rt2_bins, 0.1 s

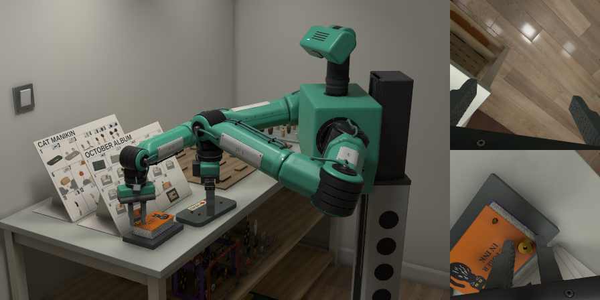R 688 131 69, 0 0 -100, 94 33 0, 25. L 457 407 252, 0 0 -100, 0 100 0, 110. Base. Camera 453 1839 876, -2 -95 -32, -100 2 0

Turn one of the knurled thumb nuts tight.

0 128 128 128 128 128 128 198 128 128 128 128 128 128 0 128 128 128
